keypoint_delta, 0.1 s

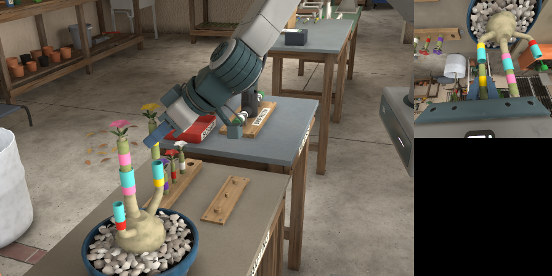R -117 345 748, -70 68 23, -31 1 -95, 16. Base. Camera 620, -2 42 91, 100 4 0

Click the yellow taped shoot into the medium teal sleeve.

R500503500495500485505500515 B500500500
